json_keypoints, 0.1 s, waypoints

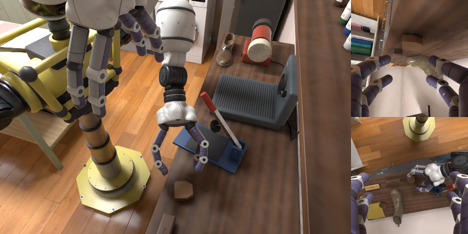R 549 -158 1414, 0 0 -100, -4 100 0, 202, tips 29 -117 235, 29 116 235, -29 116 235, -29 -116 235. L 690 -105 1024, 51 -64 -57, 78 63 -1, 94, tips 29 60 234, 29 -60 235, -29 -60 235, -29 60 235. Camera 895 -463 1760, -36 56 -75, 84 54 0
{"right": {"points": [548.9, -157.8, 1533.7, 553.7, -268.5, 1413.7, 543.8, -47.1, 1413.8], "thumb": [29.5, -116.6, 234.7], "index": [29.5, 116.4, 234.7], "middle": [-29.5, 116.4, 234.7], "ring": [-29.5, -116.4, 234.7]}, "left": {"points": [628.4, -27.7, 1092.1, 734.2, -68.8, 1023.1, 645.8, -140.4, 1024.0], "thumb": [29.5, 59.7, 234.3], "index": [29.5, -59.6, 234.7], "middle": [-29.5, -59.6, 234.7], "ring": [-29.5, 59.8, 234.8]}}

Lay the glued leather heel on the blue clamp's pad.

{"right": {"points": [548.8, -157.7, 1533.9, 553.7, -268.4, 1413.9, 543.8, -46.9, 1414.0]}, "left": {"points": [629.7, -23.8, 1085.8, 737.0, -64.2, 1018.8, 649.6, -136.7, 1018.9], "thumb": [29.5, 59.5, 235.3], "index": [29.5, -59.9, 234.9], "middle": [-29.5, -59.9, 234.9], "ring": [-29.5, 60.0, 234.9]}}
